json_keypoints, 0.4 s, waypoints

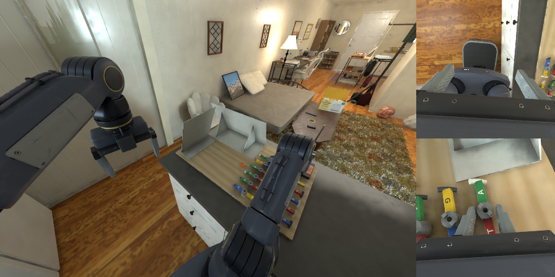R 291 -745 42, 64 1 -77, 1 -100 0, 36. L 374 -52 407, 0 0 -100, 0 -100 0, 110. Base. Camera 40 -55 700, 62 -47 -62, -60 -80 0
{"right": {"points": [213.7, -746.0, 134.4, 290.2, -716.9, 42.4, 290.9, -772.7, 42.2]}, "left": {"points": [374.1, -52.4, 526.7, 373.9, -117.2, 406.6, 373.9, 12.8, 406.8]}, "base": [0.0, 0.0, 0.000]}

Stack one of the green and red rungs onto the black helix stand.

{"right": {"points": [213.6, -746.0, 135.4, 290.4, -734.9, 43.2, 290.6, -754.9, 43.2]}, "left": {"points": [374.1, -52.3, 526.6, 373.9, -117.2, 406.6, 374.0, 12.8, 406.7]}, "base": [-0.1, -0.1, 0.000]}
